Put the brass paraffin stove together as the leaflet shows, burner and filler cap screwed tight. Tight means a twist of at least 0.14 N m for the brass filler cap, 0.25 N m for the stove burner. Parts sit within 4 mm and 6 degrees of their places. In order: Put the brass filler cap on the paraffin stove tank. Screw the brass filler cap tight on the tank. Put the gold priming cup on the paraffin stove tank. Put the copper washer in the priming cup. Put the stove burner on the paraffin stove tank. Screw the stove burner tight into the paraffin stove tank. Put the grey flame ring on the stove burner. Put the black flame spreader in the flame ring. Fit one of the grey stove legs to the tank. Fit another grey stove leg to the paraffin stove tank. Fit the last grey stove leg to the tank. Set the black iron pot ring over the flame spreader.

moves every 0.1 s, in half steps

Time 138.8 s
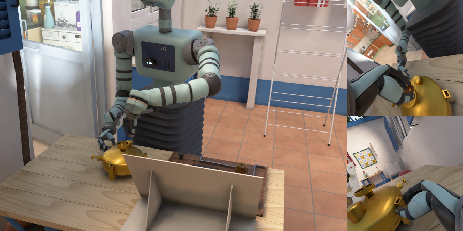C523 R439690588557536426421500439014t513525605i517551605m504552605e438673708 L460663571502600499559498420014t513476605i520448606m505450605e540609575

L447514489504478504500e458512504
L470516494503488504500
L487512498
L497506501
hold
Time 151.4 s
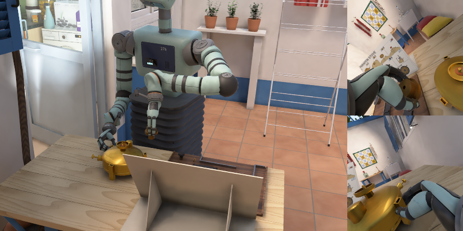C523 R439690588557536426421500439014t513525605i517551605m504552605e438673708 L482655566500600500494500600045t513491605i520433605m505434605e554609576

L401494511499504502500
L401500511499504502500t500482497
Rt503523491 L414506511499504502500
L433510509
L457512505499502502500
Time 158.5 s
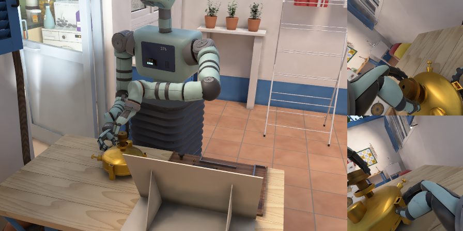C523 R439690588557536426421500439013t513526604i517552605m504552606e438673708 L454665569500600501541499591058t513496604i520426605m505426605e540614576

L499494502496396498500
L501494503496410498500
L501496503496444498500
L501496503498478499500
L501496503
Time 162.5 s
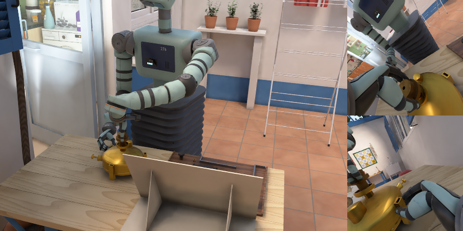C523 R439690588557536426421500439013t513526604i517552605m503552605e438673708 L455665570500600501509501400050t513494604i520431605m505431605e517612580

Lt500501500i500498500m500498500
Lt500503500i500496500m500496500
Lt500504500i500494500m500495500
hold
Lt500501500
Lt500499500
L502498501498478499500
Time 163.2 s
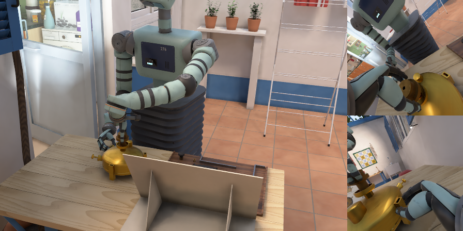C523 R439690588557536426421500439013t513526604i517552605m503552605e438673708 L454665570500600501509501400059t513497604i520425605m505426605e517612580

L502498501498444499500m501499500
L501498503500418500500
L502496501502400501500e597504485
L502496501500390500500
L500496500499388502500
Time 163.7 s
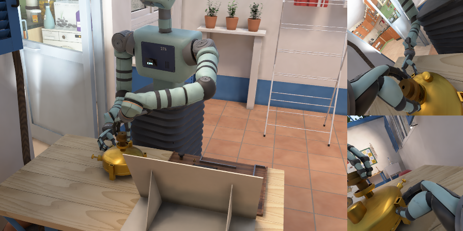C523 R439690588557536426421500439013t513526604i517552605m503552605e438673708 L455665569502600500577499436058t513496604i520425605m506425605e538613576

L499498502500392504500
L501496503501396503500
L500496504501400503500
L498496504499402502500
L499496502499400502500
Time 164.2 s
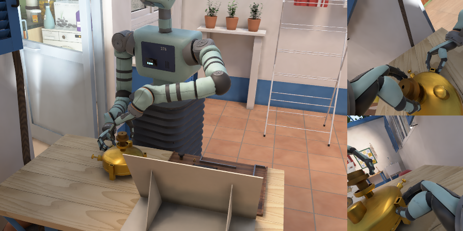C523 R439690588557536426421500439013t513526604i517552605m503552605e438673708 L455665569501600501596499528058t513496604i520425605m506425605e549607575

L499496502499394502500
L499496502497392501500
L500496500496402498500
L500496500496422498500
L499496502496458498500
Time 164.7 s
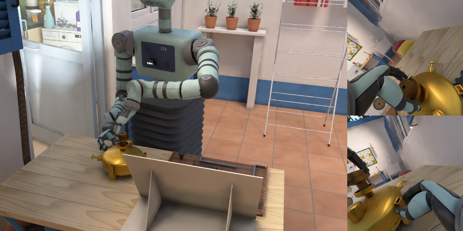C523 R439690588557536426421500439013t513526604i517552605m503552605e438673708 L455665569499600500537500593058t513496604i520425605m506425605e537611576

hold
hold
L501498503500500500500
hold
L501496503
Lt500496500i500504500m500504500
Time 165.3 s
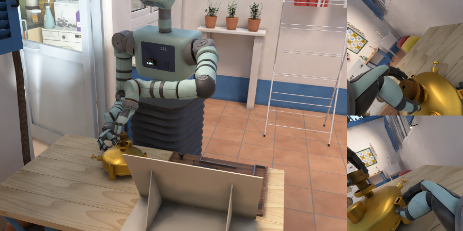C523 R439690588557536426421500439013t513526604i517552605m503552605e438673708 L454665569499600500532501595058t513496604i520425605m506425605e535612576

Lt500495500i500505500m500505500
Lt499495500m500505500
Lt499495500i500505500m500505500
Lt500496500i500505500m500505500
Lt500501500i500505500m499500500
Lt500496500i500502500m500502499
Rt502521492 Lt500489499i499504500m500505499
Lt501482498i499507499m500508498
hold
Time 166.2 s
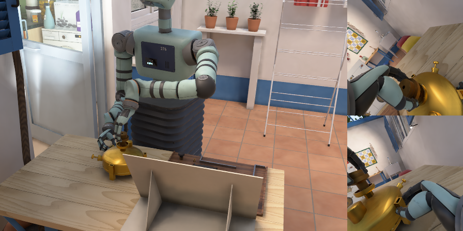C523 R439690588557536426421500439013t513526604i517552605m503552605e438673708 L454665569500600500532501595046t513490604i520432605m505431605e535612576

L502498501500510500500t501482498i499509499m500510498
L500498500500542500500
L499498502500572500500
L501498503500594500500
L501498503500606500500
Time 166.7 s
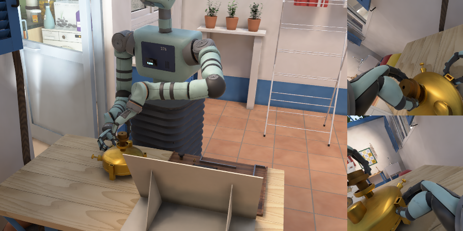C523 R439690588557536426421500439013t513526604i517552605m503552605e438673708 L454665569501600500579500561045t513490605i520432605m505432605e545611575

L501498503502608501500
L501498503502604501500
L501498503501600503500
L501498503501600503500
L501498503502604501500
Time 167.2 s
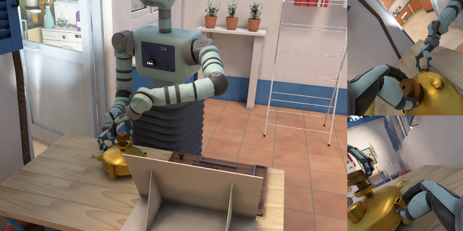C523 R439690588557536426421500439013t513526604i517552605m503552605e438673708 L454665569500600500595500469045t513490605i520432605m505432605e547608575

L500498504502608501500
L500498504502612501500
L500498504500612500500t499483497
L500498504500602500500
L500498504500588500500
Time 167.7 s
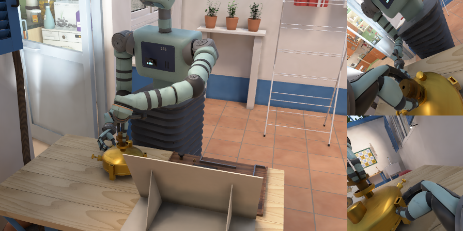C523 R439690588557536426421500439013t513526604i517552605m503552605e438673708 L455665569499600501526501404046t512490604i520433605m505432605e524612578

L500496504500558500500
hold
hold
Lt500485498i499507499m500507499
Lt500494500i500503500m500503500
Lt500501500i500499500m500499500
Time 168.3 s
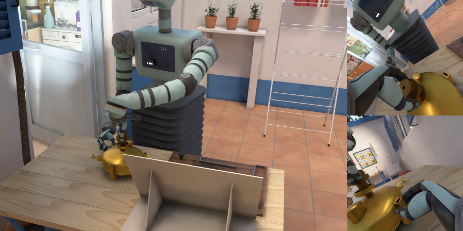C523 R439690588557536426421500439013t513526604i517552605m503552605e438673708 L454665569500600501509501400047t513492604i520432605m506432605e516611580

Lt500501500
Lt500501500i500498500m500498500
Lt500501500i500497500m500497500
Lt500504500i500495500m500495500
Li500495500m500495500
Lt500502500
hold
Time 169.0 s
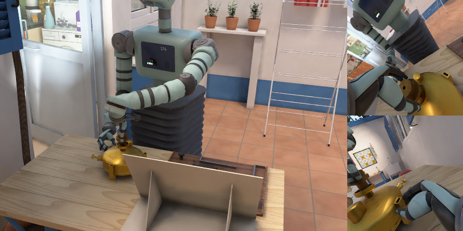C523 R439690588557536426421500439013t513526604i517552605m503552605e438673708 L454665570500600501509501400058t513497604i520426605m506426605e516611580

hold
L501498503498472499500
L501498503498438499500
L502496501500412500500e588504481
L503496499502396501500
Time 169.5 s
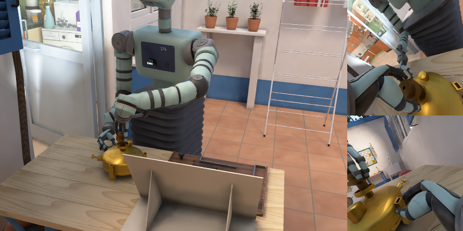C523 R439690588557536426421500439013t513526604i517552605m503552605e438673708 L454665569501600500557499418058t513497604i520426605m506425605e528612577

L503498499501390503500
L500496500499390502500
L499496502499394502500
L500496504501400503500
L500496504501404503500
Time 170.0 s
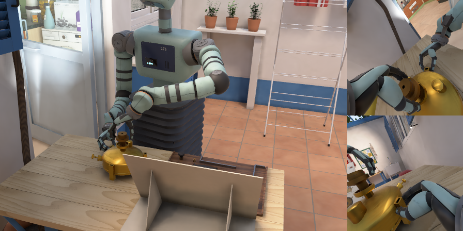C523 R439690588557536426421500439013t513526604i517552605m503552605e438673708 L455665569501600501600499503058t513497604i520426605m506425605e548606575

L500496504499406502500e507512504
L499494502499402502500
L500496500497396501500
L499496502497394501500
L499496502497402501500
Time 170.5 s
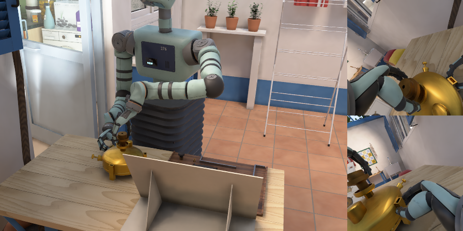C523 R439690588557536426421500439013t513526604i517552605m503552605e438672708 L455665569499600501556499583058t513497604i520426605m506425605e543610575

L499496502496424498500
L499496502496458498500
hold
hold
hold
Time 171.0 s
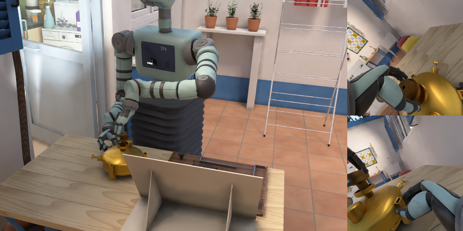C523 R439690588557536426421500439013t513526604i517552605m503552605e438672708 L454665569499600500532501595058t513497604i520426605m506425605e535612576

Lt500495500i500503500m500504500
Lt500494500i500504500m500505500
Li500504500m500505500
Lt500495500i500505500m500505500
Lt500501500i500505500m500505500
Lt500501500i500505500m500501500
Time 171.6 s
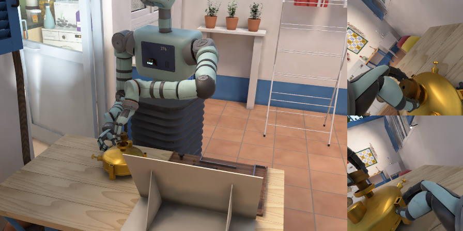C523 R439690588557536426421500439013t513526604i517552605m503552605e438672708 L454665569500600499532501595049t513493604i520432606m506432606e535612576

Lt500495500i500501500m500502500
Lt500487499i499503499m500504499
Lt501481498i499506499m500507498
Li499508499m500508498
L501496503500510500500t501482498i499509499m500509498
L501496503500542500500
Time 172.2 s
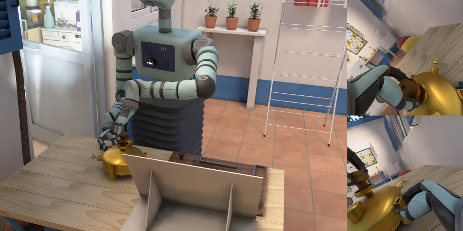C523 R439690588557536426421500439013t513526604i517552605m503552605e438672708 L454665569500600500535501594046t513490604i520432605m506432605e536612576

L501498503500574500500
L503498504500594500500
L503498504502604501500
L503498504502606501500
L501498503501604503500
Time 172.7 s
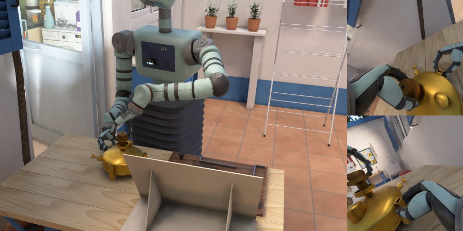C523 R439690588557536426421500439013t513526604i517552605m503552605e438672708 L455665569501600500594499535046t513490605i520432605m505431605e549608575

L501498503501602503500
L502496501500598500500
L502498501500604500500
L501498503502608501500
L501498503502610501500
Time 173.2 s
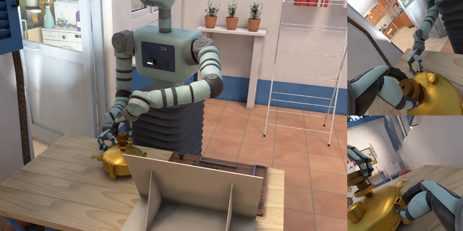C523 R439690588557536426421500439013t513526604i517552605m503552605e438672708 L455665569500600500581500442046t513490605i520432605m506431605e540611575

L501496503502610501500
L501496503501604498500
L500496504499590497500
L502496505498556499500
hold
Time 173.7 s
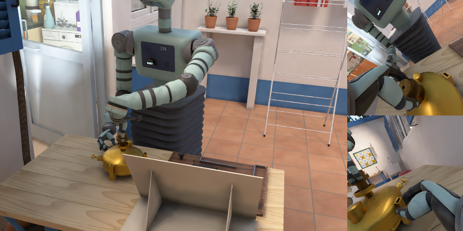C523 R439690588557536426421500439014t513526604i517552605m503552605e438672708 L455665569499600501511501401046t513491605i520432605m506432605e517611579

L503496504499504497500
hold
hold
L503496504500500500500t500485498i500507500m500508499
Lt500494500i500503500m500503500
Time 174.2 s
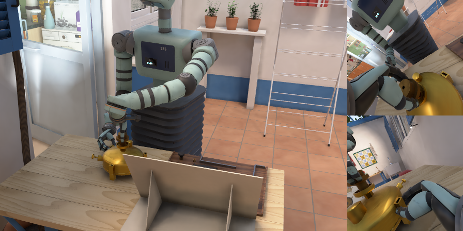C523 R439690588557536426421500439013t513526604i517552605m503552605e438672708 L455665569500600500509501400046t513491605i520432605m506432605e517611580

Lt500501500i500499500m500499500
hold
Lt500501500i500498500m500498500
Lt500501500i500497500m500498500
Lt501504500i500495500m500495500
Li500495500
Lt500502500
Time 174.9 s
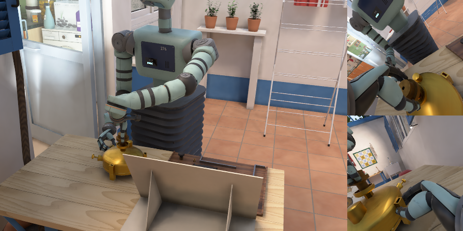C523 R439690588557536426421500439013t513526604i517552605m503552605e438672708 L455665569500600501509501400056t513496605i520427605m506427605e517611580

hold
Rt502520493i500485494m500492497 L499498502500498500500
L499498502500472500500
L501498503500438500500
Rt502521492i498487494 L504496502500412500500e590504480
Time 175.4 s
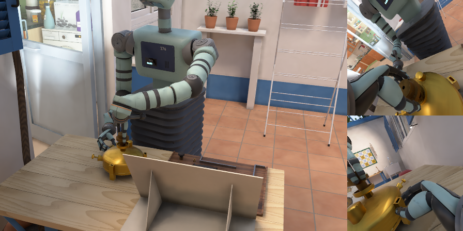C523 R439690588557536426421500439014t513525604i519551605m503552605e438672708 L455666570501600500539500408058t513496605i520425605m506426605e523612578

L502496501500396500500
L502496501499390502500
L502496501499388502500
L501496503501394503500
L499496502501400503500
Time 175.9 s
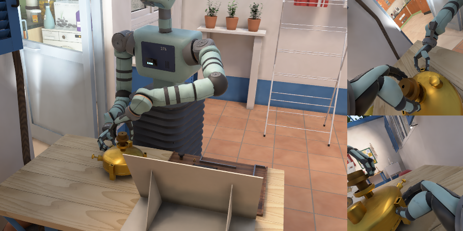C523 R439690588557536426421500439013t513526604i518552605m503552606e438673708 L455666569501600500599499485058t513496605i520425605m506426605e546608575

L498496504499404502500
L499496506499404502500e508512502
L499494502499402502500
L500496500497396501500
L500496500497394501500
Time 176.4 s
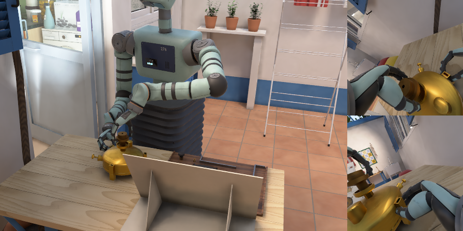C523 R439690588557536426421500439013t513526604i518552605m503552606e438673708 L455666569500600501571499571058t513496605i520425605m506426605e546609575

L499494502497402501500
L499494502496422500500
L499496502496458500500
hold
L502496501
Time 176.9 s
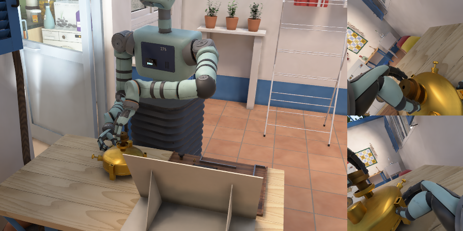C523 R439690588557536426421500439013t513525604i518552605m503552606e438673708 L455665569499600500532501595058t513496605i520425605m506426605e535612576

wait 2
Li500501500m500501500
Lt500496500i500505500m500505500
hold
Lt500496500i500505500m500505500
Lt500496500i500505500m500505500
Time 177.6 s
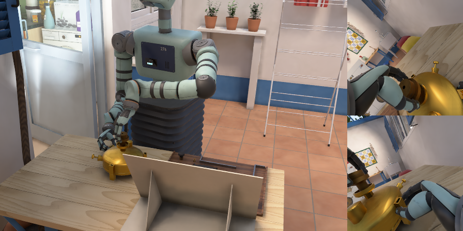C523 R439690588557536426421500439013t513525604i518551605m503552606e438673708 L455665569499600499532501595050t513493605i520431605m505431605e535612576

Lt499500500i500505500m500505500
Li500501500m500501500
Lt500493500i500503500m500503499
Lt501486499i499505500m500505499
Lt501482498i499507499m500507498
Lt501484498i499508499
L501498503501524498500t501483498i499510499m500509498
L501498503501558498500
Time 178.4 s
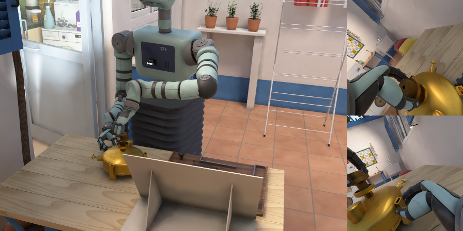C523 R439690588557536426421500439013t513525604i518551605m503552606e438673708 L455665569500600500544500590046t513491605i520433605m505433605e537612575

L501498503500586500500
L500498504502602501500
L502498505502608501500
L502498505501604503500
L501498503501602503500
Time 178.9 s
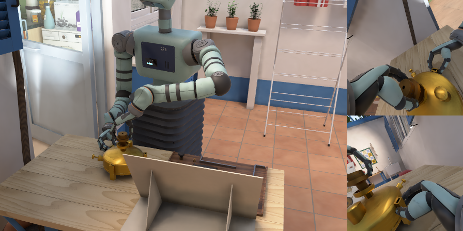C523 R439690588557536426421500439013t513525604i518551605m503552606e438673708 L455665569500600500599500516045t513491605i520432605m505433605e549607575

L501498503502600501500
L501498503500602500500
L501498503500606500500
L501498503502610501500
L501498503502612501500
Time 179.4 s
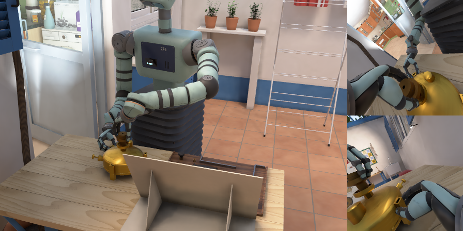C523 R439690588557536426421500439013t513525604i518551605m503552606e438673708 L455665569500600500567500426045t513490605i520432606m505433605e538612575

L503498504500608500500
L503498504501596498500
Ri499487495m501491496 L501496503499574497500
L501496503498538499500
L503496504498512499500
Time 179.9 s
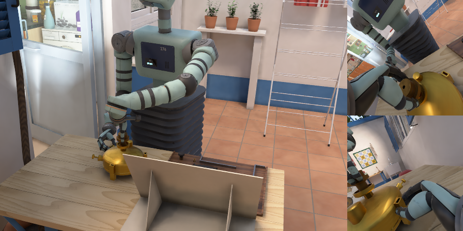C523 R439690588557536426421500439013t513525604i517551605m504552605e438673708 L455665569500600501509501400045t513491605i520432606m505433605e517611579

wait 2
Lt500490499i500506499m500506499
Lt500498500i500501500m500501500
Lt500501500i500499500m500499500
L502498501t500501500i500498500m500498500
Lt500502500i500498500m500498500
Lt500502500i500497500m500498500
L501496503t500504500i500495500m500494500
Lt500503500m500495500
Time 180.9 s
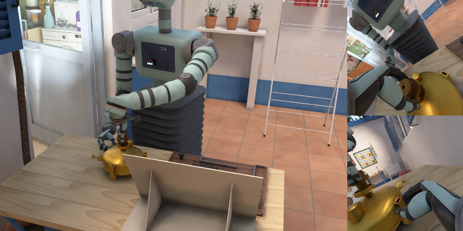C523 R439690588557536426421500439013t513525604i517551605m504552605e438673708 L455666569500600500509500400054t513494605i520428606m505429605e517611580

hold
hold
L501498503500486500500
L501498503500454500500
L501496503500424500500
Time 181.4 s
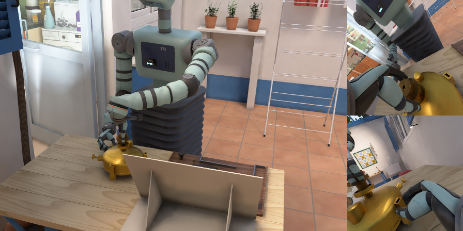C523 R439690588557536426421500439013t513525604i517551605m504552605e438673708 L455666569500600500524500403058t513496605i520425606m505425605e521612578

L502496501500404500500
L500496500499394502500
L500496500501390503500
L501496503501390503500
L501498503499394502500
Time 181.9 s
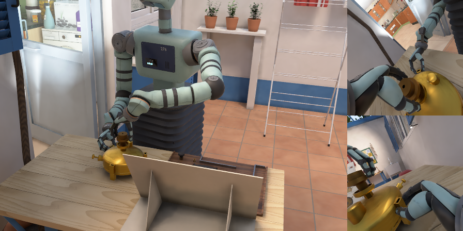C523 R439690588557536426421500439013t513525604i517551605m504552605e438673708 L455666569501600500594499466059t513496605i520425606m505425605e545611575

L499496502499398502500
L498496504501400503500
L500496504499400502500
L499496502497396501500
L498496499497392501500
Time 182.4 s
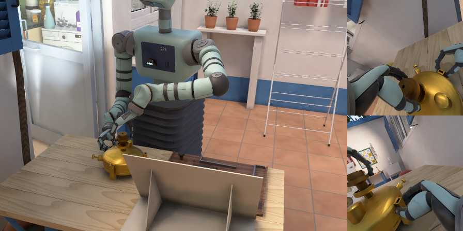C523 R439690588557536426421500439013t513525604i517551605m504552605e438673708 L455666569501600501581499558059t513496605i520425606m505425605e547609575

L500496500497398501500
L499494502497414501500
L499494502496448498500
L501496503496480498500
L501498503
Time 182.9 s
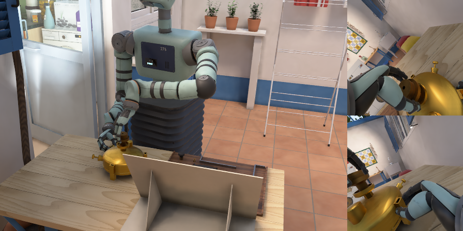C523 R439690588557536426421500439013t513525604i517551605m504552605e438673708 L455665569499600500532500595059t513496605i520425606m505425605e535612576

hold
hold
Lt500499500i500502500m500502500
Lt500496500i500504500m500505500
Li500504500
Lt500496500i500504500m500505500
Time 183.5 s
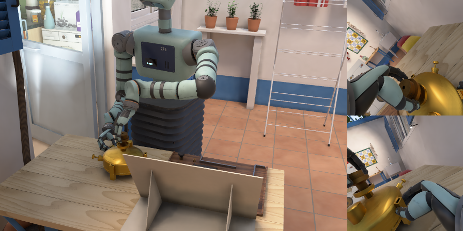C523 R439690588557536426421500439013t513525604i517551605m504552605e438673708 L455665569500600499532501595052t513494605i520429605m505430605e535612576

Lt500496500i500504500m500505500
Lt500501500i500505500m500505500
Li500505500m500501500
Lt500501500i500500499
Lt500493500i500502500m500503499
Lt500486499i499505499m500507498
L501496503500504500500t501482498i499508499m500509498
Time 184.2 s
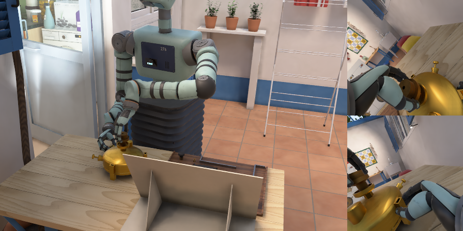C523 R439690588557536426421500439013t513525604i517551605m504552605e438673708 L455666569500600499532501595047t513492605i520433605m505433605e535612576

L501496503500532500500i499508499
L499496502500566500500t500483498i499509499m500510498
L500498504500590500500
L500498504500604500500
L500498504502606501500
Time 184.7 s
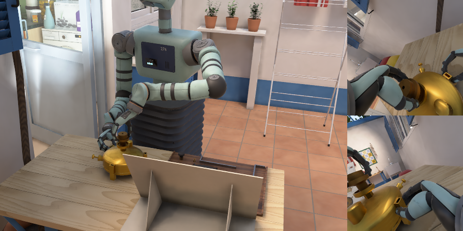C523 R439690588557536426421500439013t513525604i517551605m504552605e438673708 L454666569501600500582500558045t513491605i520433605m505433605e547610575

L502498505502604501500
L503496504502602501500
Ri500488496 L502496501502600501500
L501498503502602501500
L501498503502608501500
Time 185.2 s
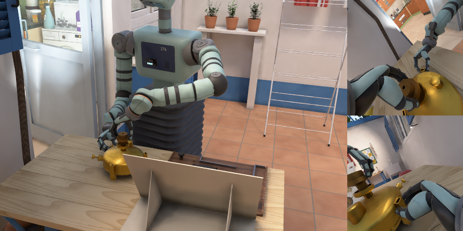C523 R439690588557536426421500439014t513525604i518551605m504552605e438673708 L455666570501600500594499465045t513491605i520433605m505433605e545609575

L501496503502610501500
L500496504502610501500
L500496504500606500500
L502496505500594500500
L503496504500568500500
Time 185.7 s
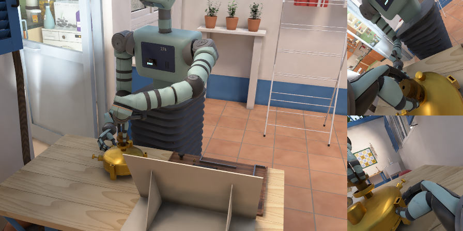C523 R439690588557536426421500439013t513525604i518551605m504552605e438673708 L455666570499600501523501403045t513491605i520433605m505433605e521612578

L501496503498532499500
hold
hold
hold
Lt500487499i500507500m500507499
L501496503500502500500t500496500i500502500m500502500
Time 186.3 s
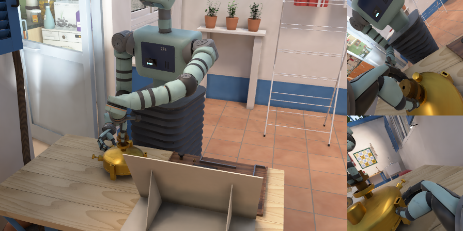C523 R439690588557536426421500439013t513525604i518551605m504552605e438673708 L455666570500600500509500400046t513492605i520433605m505433605e517611579

Lt500501500i500499500m500499500
Lt500501500m500499500
Lt500502500i500498500m500498500
Lt500502500i500498500m500498500
Lt500505500i500494500m500493500
Lt499503500m500494500
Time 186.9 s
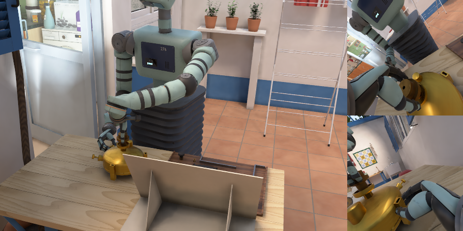C523 R439690588557536426421500439013t513525604i518551605m504552605e438673708 L455666570500600500508500400056t513496605i520428605m505428606e517611579

Lt499501500
hold
Rt503521492m500491495 L501498503500494500500
L501498503500464500500t500499500
L501498503500432500500e566502484
